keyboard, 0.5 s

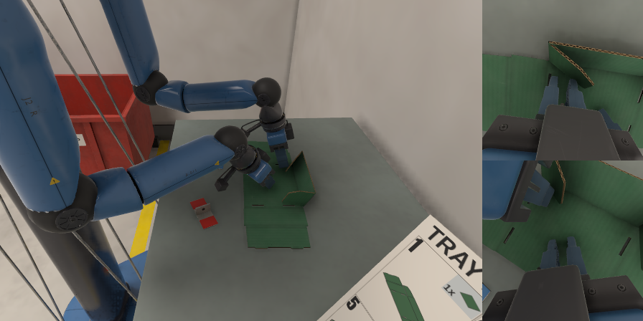R 84 524 593, 44 81 38, 65 0 -76, 17. L 137 510 668, 30 95 0, -1 0 -100, 16. Base. Camera 544, 2 61 79, 100 -3 0

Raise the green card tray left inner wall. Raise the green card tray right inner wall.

R> a1 r22 s43 k3 e6 j4 x3 L> a55 r5 w38 e6 l6 x3
